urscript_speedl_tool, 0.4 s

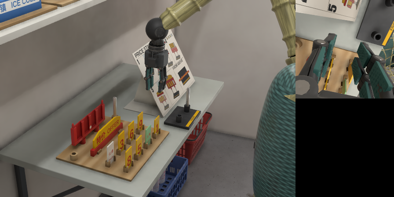R 46 698 1516, 1 100 0, 91 -1 -42, 40. Base. Camera 866, 1 45 89, 100 -2 0

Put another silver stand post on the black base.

speedl(in_tool([-0.118, -0.193, 0.014, 0.00, 0.00, 0.00]), a=5)
rq_move(164)
set_base([0.000, 0.000, 0.000])
